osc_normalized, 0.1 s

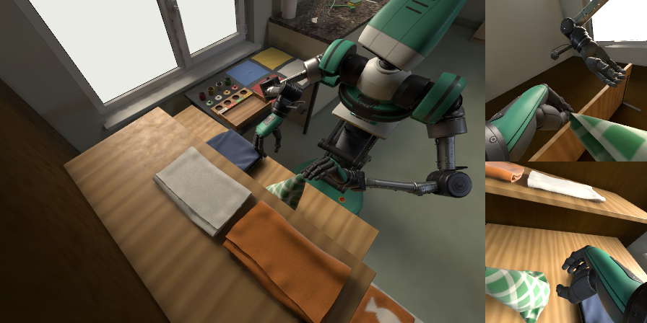R 587 -141 305, 16 32 -93, 90 -43 1, 32, tips 15 23 124, 21 70 125, 4 70 125, -12 70 121, -28 72 109. L 592 17 321, 90 -43 -1, 18 39 -90, 0, tips 14 -50 122, 22 -53 127, 4 -47 126, -12 -47 122, -28 -49 109. Base. Camera 994 158 949, -39 -43 -81, -69 72 -6

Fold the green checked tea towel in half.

[-0.028, -0.025, -0.030, 0.072, -0.053, -0.041, 0.33, 0.000, 0.000, 0.000, 0.000, 0.000, 0.000, 0.000, 0.000, 0.000, 0.000, 0.000, 0.000, 0.000, 0.000, 0.000, -0.005, 0.005, 0.042, 0.068, -0.023, -0.001, 1.00, 0.000, 0.000, 0.000, 0.000, 0.000, 0.000, 0.000, 0.000, 0.000, 0.000, 0.000, 0.000, 0.000, 0.000, 0.000, 0.000, 0.000, 0.000]
